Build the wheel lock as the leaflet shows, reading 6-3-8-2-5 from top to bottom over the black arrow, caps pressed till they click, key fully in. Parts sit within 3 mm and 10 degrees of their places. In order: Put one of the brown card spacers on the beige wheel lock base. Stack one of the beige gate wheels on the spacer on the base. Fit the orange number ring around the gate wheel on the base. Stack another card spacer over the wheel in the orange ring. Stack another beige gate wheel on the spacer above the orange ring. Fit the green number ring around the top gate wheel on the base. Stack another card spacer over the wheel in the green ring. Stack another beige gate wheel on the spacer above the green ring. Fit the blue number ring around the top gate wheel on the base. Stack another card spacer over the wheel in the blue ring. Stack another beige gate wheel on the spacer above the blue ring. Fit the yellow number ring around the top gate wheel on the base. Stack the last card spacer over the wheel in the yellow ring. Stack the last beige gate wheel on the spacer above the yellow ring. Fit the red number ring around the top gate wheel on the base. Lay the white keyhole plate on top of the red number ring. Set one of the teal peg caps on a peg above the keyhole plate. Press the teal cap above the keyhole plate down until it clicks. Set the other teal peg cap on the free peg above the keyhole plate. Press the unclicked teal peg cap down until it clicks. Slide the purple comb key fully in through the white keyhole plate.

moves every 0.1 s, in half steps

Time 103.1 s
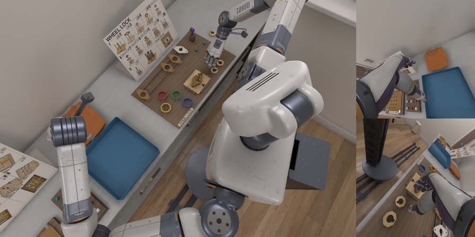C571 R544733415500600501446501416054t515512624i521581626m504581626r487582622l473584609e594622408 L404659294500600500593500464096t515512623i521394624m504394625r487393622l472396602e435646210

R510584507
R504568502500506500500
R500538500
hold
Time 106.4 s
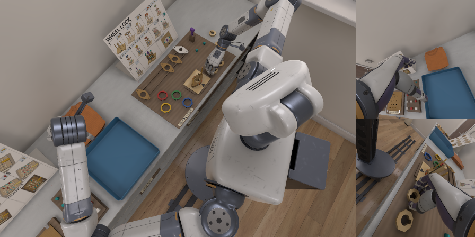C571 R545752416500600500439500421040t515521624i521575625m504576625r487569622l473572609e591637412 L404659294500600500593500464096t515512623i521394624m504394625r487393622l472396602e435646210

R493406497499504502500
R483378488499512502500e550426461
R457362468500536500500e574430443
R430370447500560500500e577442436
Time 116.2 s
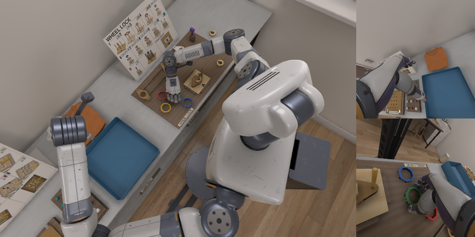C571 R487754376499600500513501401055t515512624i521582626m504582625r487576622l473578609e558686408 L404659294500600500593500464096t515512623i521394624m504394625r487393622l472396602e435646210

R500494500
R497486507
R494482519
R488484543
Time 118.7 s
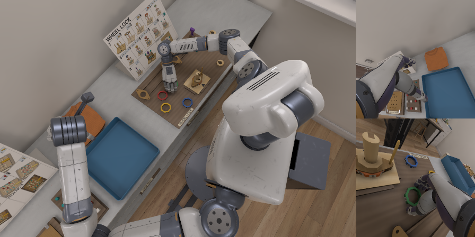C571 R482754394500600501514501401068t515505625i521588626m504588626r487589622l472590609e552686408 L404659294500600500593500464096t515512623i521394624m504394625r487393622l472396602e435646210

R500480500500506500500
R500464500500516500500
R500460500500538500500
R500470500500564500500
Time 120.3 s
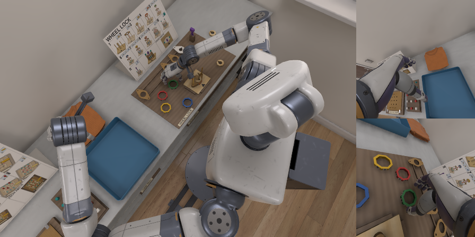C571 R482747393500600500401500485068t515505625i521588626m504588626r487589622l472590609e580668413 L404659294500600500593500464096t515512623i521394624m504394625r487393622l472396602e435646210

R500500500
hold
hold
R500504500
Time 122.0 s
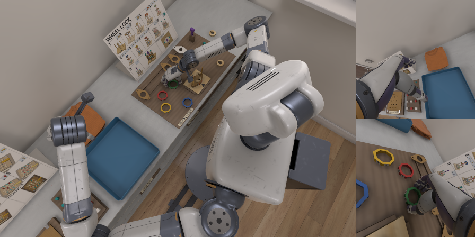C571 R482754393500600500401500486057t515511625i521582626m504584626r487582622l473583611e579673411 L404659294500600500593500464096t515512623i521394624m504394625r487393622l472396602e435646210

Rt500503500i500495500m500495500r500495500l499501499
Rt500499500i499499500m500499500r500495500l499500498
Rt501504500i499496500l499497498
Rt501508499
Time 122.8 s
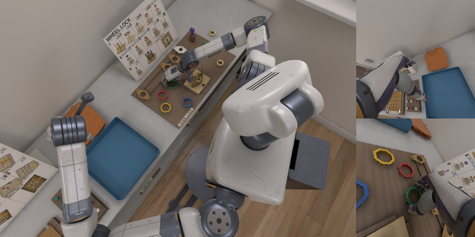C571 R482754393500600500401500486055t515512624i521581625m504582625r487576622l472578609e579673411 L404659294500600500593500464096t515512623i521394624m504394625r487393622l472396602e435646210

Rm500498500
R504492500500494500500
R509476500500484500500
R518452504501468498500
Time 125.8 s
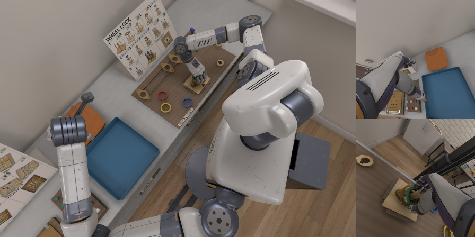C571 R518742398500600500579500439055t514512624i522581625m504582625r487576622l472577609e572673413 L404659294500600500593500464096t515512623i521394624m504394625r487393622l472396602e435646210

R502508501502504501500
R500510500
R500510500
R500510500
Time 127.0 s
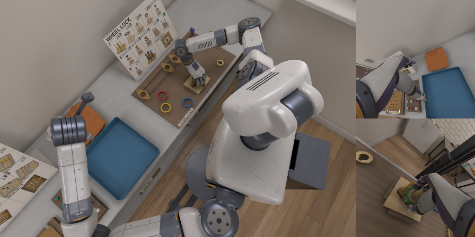C571 R518747398500600500579500438055t515512625i521581626m504582625r487576622l472577609e572675412 L404659294500600500593500464096t515512623i521394624m504394625r487393622l472396602e435646210

Rt499507499i500495500
hold
hold
Rt500506500
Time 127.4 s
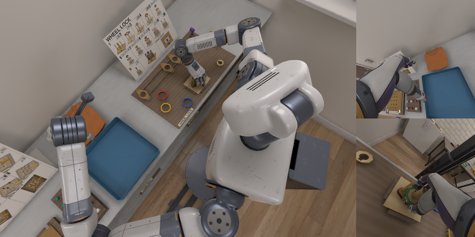C571 R518747398500600500579500438055t514512624i521581626m504582625r487576622l472577609e572675412 L404659294500600500593500464096t515512623i521394624m504394625r487393622l472396602e435646210

Rt500503500i500498500m500499500
Rt500499500i500501500m500501500
Rt500498500i500503500m500503500r500503500l500503500
Rt500496500i500505500m500505500r500505500l500505500
Rt500496500r500505500l500505500
Rt501496500m500502500r500509500l501507500
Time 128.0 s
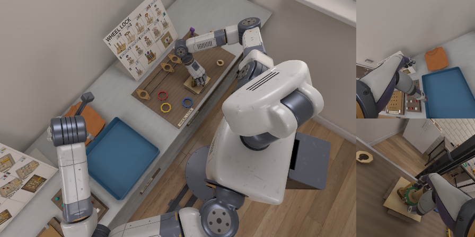C571 R518747398500600500579500438063t514508624i521586626m504586625r487580622l472582609e572675412 L404659294500600500593500464096t515512623i521394624m504394625r487393622l472396602e435646210

Rt501498500
hold
Rl500502500
R500498500l499502500
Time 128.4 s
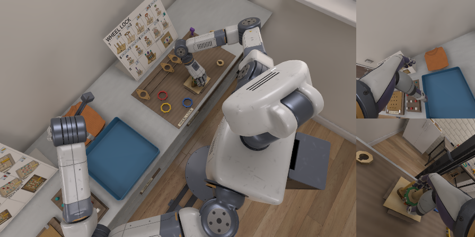C571 R518747398500600500579500438066t515506624i521586626m504587625r487587622l473588609e572675412 L404659294500600500593500464096t515512623i521394624m504394625r487393622l472396602e435646210

R500482500t500501500
R500460500
R495430498500504500500
R488406497500508500500
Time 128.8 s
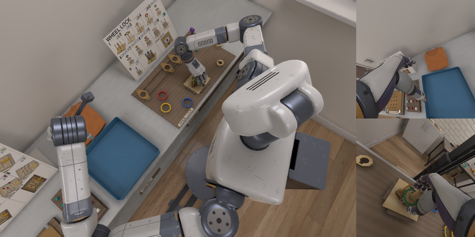C571 R518740398500600500578500438065t515507624i521586626m504587625r487587622l472589609e573672413 L404659294500600500593500464096t515512623i521394624m504394625r487393622l472396602e435646210

R467396492500520500500
R442406483500534500500e473490507
R408436474497552501500e452508505
R385466468497566503500e435526499
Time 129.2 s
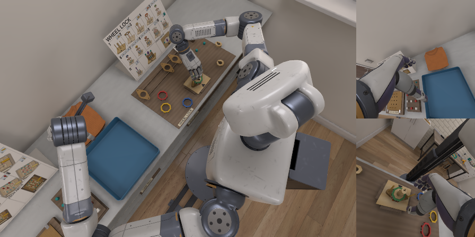C571 R508723395499600501564501424065t515507624i521586626m504587625r487587622l472589609e569669415 L404659294500600500593500464096t515512623i521394624m504394625r487393622l472396602e435646210

R363490463497578503500e425544491
R352500458498586505500
R340504455498590505500
R339508454499592506500
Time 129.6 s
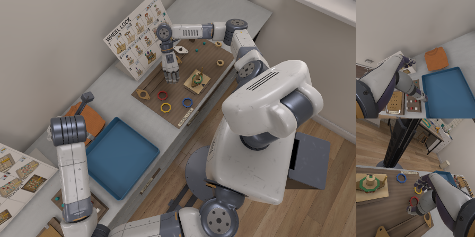C571 R481722388498600500517500401065t515507624i521586626m504587625r487587622l472589609e554677412 L404659294500600500593500464096t515512623i521394624m504394625r487393622l472396602e434646210

R342530456499592506500e432558465
R348560458501590507500
R364592461501580507500
R381608467501568507500
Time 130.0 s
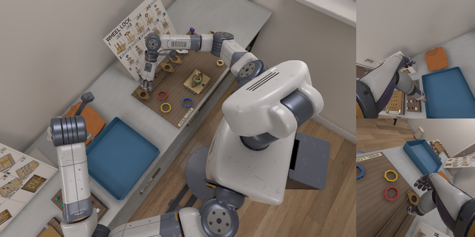C571 R453731380496600502461500408065t515507624i521586626m504587625r487587622l472589609e542688405 L404659294500600500593500464096t515512623i521394624m504394625r487393622l472396602e435646210

R409602473502554505500
R436584480502538505500
R465550491503522503500
R486526496
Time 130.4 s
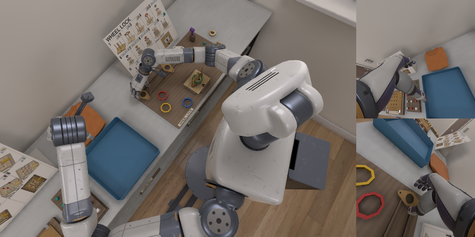C571 R439746376495600503437499422065t515507624i521586626m504587625r487587622l472589609e535696398 L404659294500600500593500464096t515512623i521394624m504394625r487393622l472396602e435646210

hold
hold
hold
hold
hold
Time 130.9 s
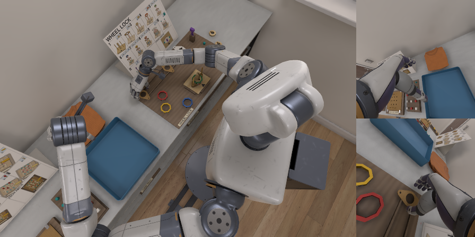C571 R439747376494600504437500423065t515507624i521586626m504587625r487587622l472589609e535696397 L404659294500600500593500464096t515512623i521394624m504394625r487393622l472396602e435646210

R501506503499498502500t500502500r500497500l500498500
R500510504499494502500t500506500i500498500m500498500
R499518506t500502500
R498524504500496500500t500504500
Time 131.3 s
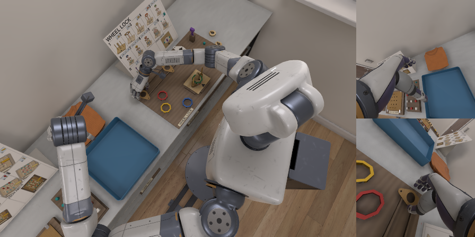C571 R439749377493600504439499421060t515511624i521585626m504585625r487585622l472587609e535697397 L404659294500600500593500464096t515512623i521394624m504394625r487393622l472396602e435646210

R499528502t500499500m500499500
R499528502
R497520501t500498500
R498516499
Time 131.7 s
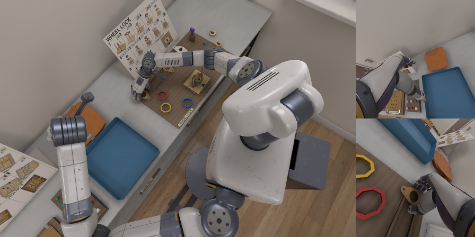C571 R438754377493600504439499421060t515510624i521585626m504585625r487585622l472587609e534698396 L404659294500600500593500464096t515512623i521394624m504394625r487393622l472396602e435646210

hold
R500504500
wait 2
Rt500505500i500496500m500495500r500495500l500495500
hold
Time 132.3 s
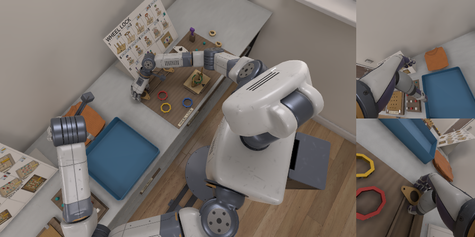C571 R438755377493600504439499421058t515510624i521584626m504584625r487583622l472586609e534699395 L404659294500600500593500464096t515512623i521394624m504394625r487393622l472396602e435646210

Rt500505500i500496500m500495500r500495500l500496500
Rt500504500i500495500m500495500r500496500l500496500
Rt500502500i500499500m500499500r500496500l500495500
Rt500506499i500498499
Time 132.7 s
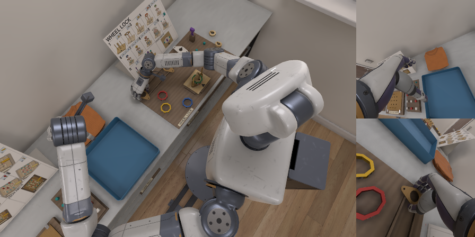C571 R438755377493600504439499421051t515514625i521579626m504579626r487577622l472579609e534699395 L404659294500600500593500464096t515512623i521394624m504394625r487393622l472396602e435646210

Rt500507499
Rt500507499i500496499m500497499r500497500l500498500
Rm500495499
hold
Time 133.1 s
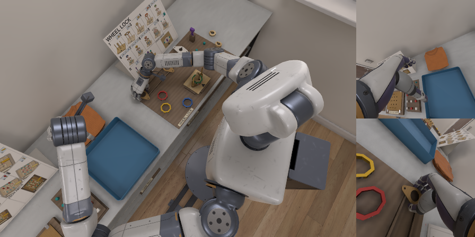C571 R438755377493600504439499421049t515516624i521579625m504580625r487574622l472576609e534699395 L404659294500600500593500464096t515512623i521394624m504394625r487393622l472396602e435646210

hold
R502476501500498500500m500497500
R508448501500496500500
R527408508500484500500
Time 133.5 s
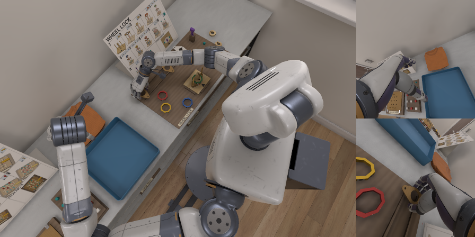C571 R439749377493600504440499420049t515515624i521579625m504580626r487573622l472576609e535697396 L404659294500600500593500464096t515512623i521394624m504394625r487393622l472396602e435646210

R553386515500470500500
R585380525500450500500
R613394531500434500500
R640430539500420500500
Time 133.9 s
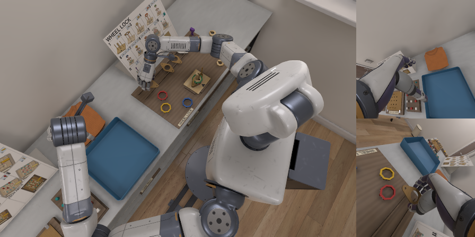C571 R456728382491600502470499405049t515515624i521579625m504580626r487573622l472576609e542689405 L404659294500600500593500464096t515512623i521394624m504394625r487393622l472396602e435646210

R656464543501412498500
R668490546499404497500e579450533
R669498547499402497500e579446529
R668500546499402497500e579442524
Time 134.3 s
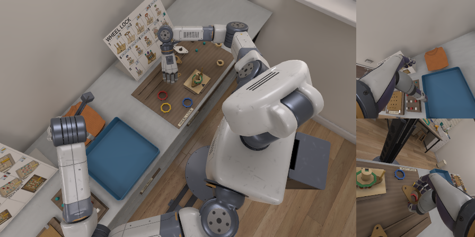C571 R486725390491600497530500405049t515515624i521579625m504580626r487573622l472576609e557679412 L404659294500600500593500464096t515512623i521394624m504394625r487393622l472396602e435646210

R660500545499406497500
R640500539499418497500
R621502534499430497500
R590514525499448497500
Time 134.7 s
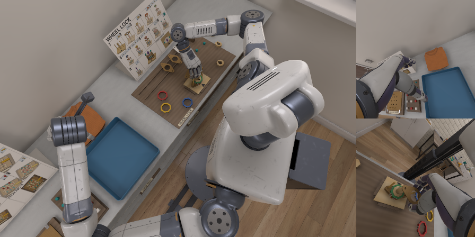C571 R512725397494600494573500431049t515515624i521579625m504580626r487573622l472576609e571667415 L404659294500600500593500464096t515512623i521394624m504394625r487393622l472396602e435646210

R563524517499462497500
R533522508
R512510503501492498500
R502502501
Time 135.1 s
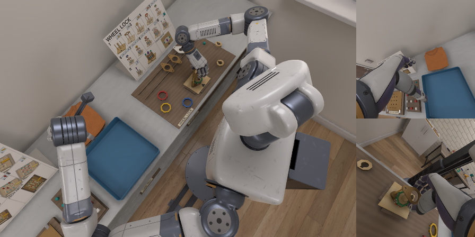C571 R518729398495600493581499441049t515515624i521579625m504580626r487573622l472576609e575664415 L404659294500600500593500464096t515512623i521394624m504394625r487393622l472396602e435646210

hold
R500500500
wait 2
R500502500497500503500m501496499
R501504503489500510500
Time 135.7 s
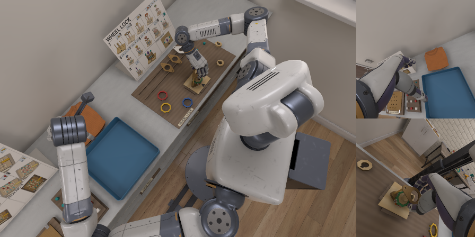C571 R518729398495600492581499441049t515515624i521579625m504579626r487573622l472576609e575664415 L404659294500600500593500464096t515512623i521394624m504394625r487393622l472396602e435646210

R505506504485500513500
R505508504489502510500
R502508501493502506500
R500506500497500503500
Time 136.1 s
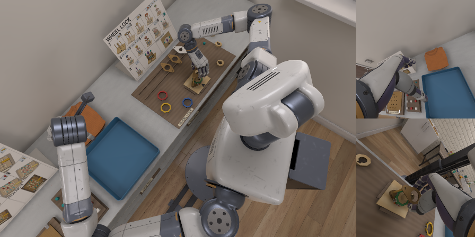C571 R518730399489598485580500440049t515515624i521579625m505579625r487573622l472576609e578661415 L404659294500600500593500464096t515512623i521394624m504394625r487393622l472396602e435646210

R498504499
R500504500
R500504500
R500504500
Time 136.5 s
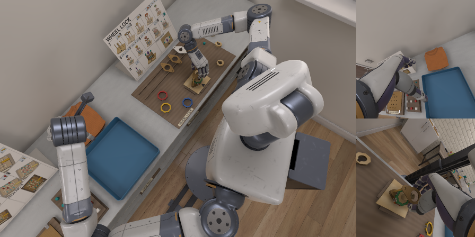C571 R518731399488598485580500441049t515515624i521579625m505579625r487573622l472576609e578661415 L404659294500600500593500464096t515512623i521394624m504394625r487393622l472396602e435646210

R500504500
R500504500
R500504500
R500504500
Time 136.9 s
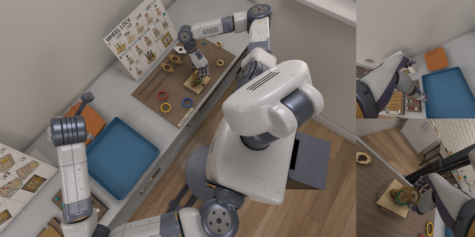C571 R518731398488598485580500441049t515515624i521579625m505579625r487573622l472576609e578662415 L404659294500600500593500464096t515512623i521394624m504394625r487393622l472396602e435646210

hold
hold
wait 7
R502502501
hold
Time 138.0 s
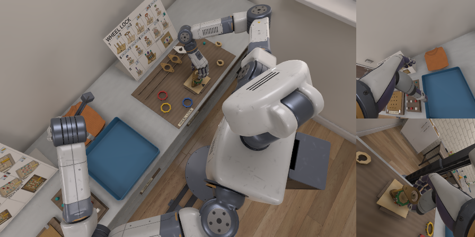C571 R518732398488598485580500441049t515515624i521579625m505579625r487573622l472576609e578662415 L404659294500600500593500464096t515512623i521394624m504394625r487393622l472396602e435646210

hold
R500500500
R498500499
hold
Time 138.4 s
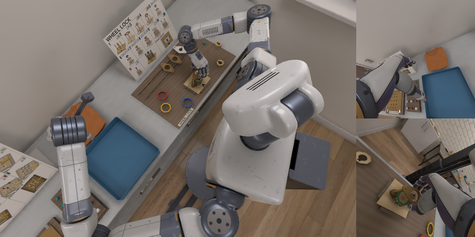C571 R518732398488598485580500441049t515515624i521579625m505579625r487573622l472576609e578662415 L404659294500600500593500464096t515512623i521394624m504394625r487393622l472396602e435646210

Rt501507500m500496499
hold
hold
R500502500498500504500
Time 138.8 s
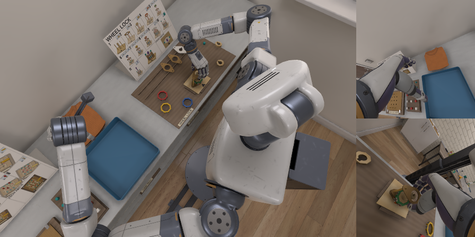C571 R518732398488598485580500441049t516515625i521579625m504579625r487573622l472576609e578662415 L404659294500600500593500464096t515512623i521394624m504394625r487393622l472396602e435646210

R502504501496500505500
R501506503495500506500
R501506503495500506500
hold
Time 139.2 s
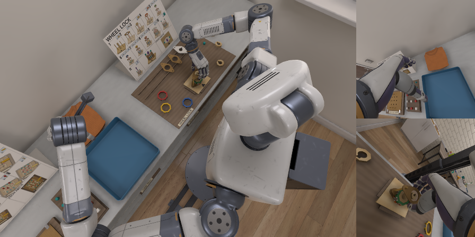C571 R518733399484597482580502441049t516515625i521579625m504579625r487573622l472576609e579661415 L404659294500600500593500464096t515512623i521394624m504394625r487393622l472396602e435646210

hold
hold
R500504500 L500506500
R500518500e500516500 L500518500e500518500
R500538500e500534500 L500536500e500536500
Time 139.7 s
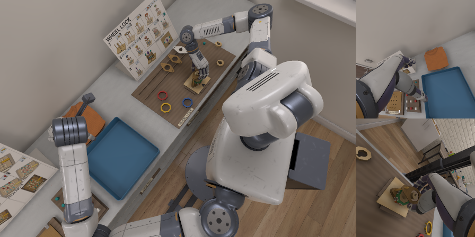C571 R518735399484597482580502441049t516515625i521579625m504579625r487573622l472576609e579661415 L404661294500600500593500464096t515512623i521394624m504394625r487393622l472396602e435647210

R500552500e500548500 L500550500e500548500
R500552500e500548500 L499552502e500550500
R500542500e500544500 L499544502e500544500
R500526500e502532501 L500528500e499532502
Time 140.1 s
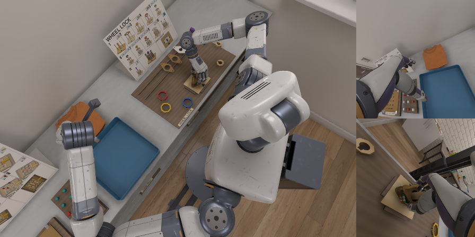C571 R518744399484597481580502441049t516515625i521579625m504579625r487573622l472576609e579670415 L404670294500600500593500464096t515512623i521394624m504394625r487393622l472396602e435656210

R500510500t499507499i499497500
hold
hold
hold
hold
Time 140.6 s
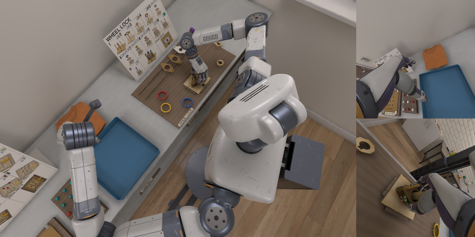C571 R518745399484597482580502441049t515515624i521578625m504579625r487573622l472576609e579672415 L404671294500600500593500464096t515512623i521394624m504394625r487393622l472396602e435658210

Rt500505499i500498500m500497499
Rt500501500i500499500m500499500
Rt500499500i500501500m500501500r500501500l500501500
Rt500497500i500504500m500504500r500504500l500504500
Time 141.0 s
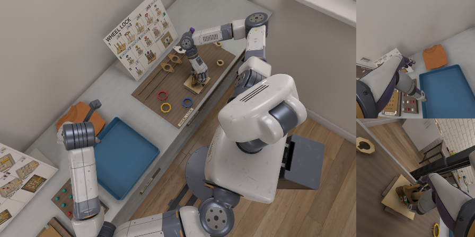C571 R518745399484597481580502441051t515514624i521579625m504580625r487574622l472576609e579672415 L404671294500600500593500464096t515512623i521394624m504394625r487393622l472396602e435658210

Rt500494500i500506500m500506500r500507500l500507500
Ri500506500r500511500l501507500
Rt500497500i500505500m500501500r500508500
Ri500501500l500504500
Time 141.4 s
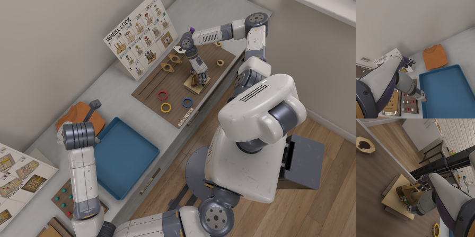C571 R518745399484597482580502441062t515509624i521586625m504585625r487584622l473584609e579672415 L404671294500600500593500464096t515512623i521394624m504394625r487393622l472396602e435658210

Ri500499500
hold
Rt500501500
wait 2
R500498500 L500498500
R500488500e500488500 L500488500e500488500
R500472500e500470500 L500470500e500470500
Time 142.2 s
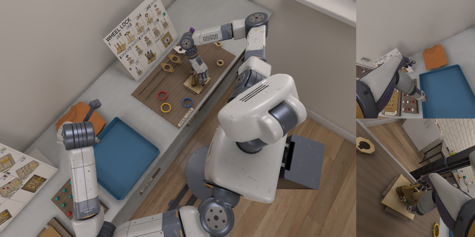C571 R518744399484597481580502441060t515509624i521585625m504584625r487585622l472587609e579671415 L404670294500600500593500464096t515512623i521394624m504394625r487393622l472396602e435657210

R500454500e500454500 L500454500e500454500
R500448500e500450500 L501448498e500450500
R500452500e500452500 L500452500e500452500
R500466500e500462500 L500464500e500462500
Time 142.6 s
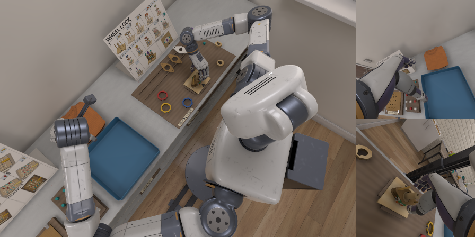C571 R518735399484597482580502441060t515509624i521585625m504584625r487585622l472587609e579662415 L404661294500600500593500464096t515512623i521394624m504394625r487393622l472396602e435649210

R500484500
hold
hold
hold
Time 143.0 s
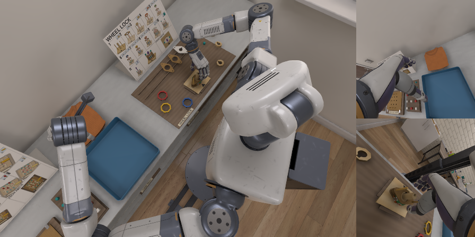C571 R518733399484597482580502441060t515509624i521585625m504584625r487585622l472587609e579660415 L404659294500600500593500464096t515512623i521394624m504394625r487393622l472396602e435646210

hold
R502482501500504500500t500503500i500497500m500498500r500498500l500498500
R504468502500508500500t500504500m500499500r500496500l500497500
R508464506501520498500t500508500i500496501m500498500
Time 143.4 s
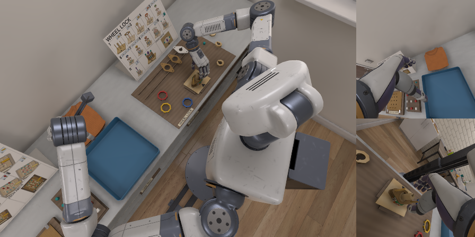C571 R518729399483597482578502438056t515512624i521582625m504583625r487582622l472584609e580658415 L404659294500600500593500464096t515512623i521394624m504394625r487393622l472396602e435646210

R513474510501534498500t500502500i500498500m500499500
R521484516502552496500t500505500i500496500m500497500
R526494520502566496500t500497500i501500500m500499500
R533498524502580495500i500501500
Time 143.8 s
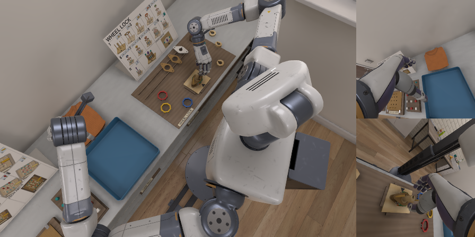C571 R522727402481598490552501415051t515515624i521580625m504581625r487581622l472584609e585645415 L404659294500600500593500464096t515512623i521394624m504394625r487393622l472396602e435646210

R538500528502590495500
R541498531501600492500
R544500535500610491500
R545500537500616491500e540426463
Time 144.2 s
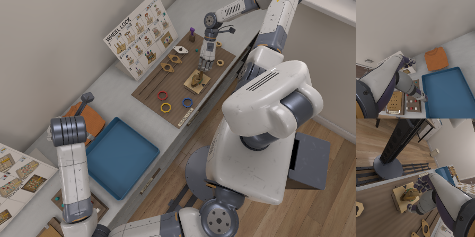C571 R530727409485599503488501401054t515513624i521581625m504581625r487581622l472584609e589625410 L404659294500600500593500464096t515512623i521394624m504394625r487393622l472396602e435646210

R547500541499620493500e563454456
R548498539496622494500e585480448
R550500540494624495500e594496441
R548500539491622496500e594504437
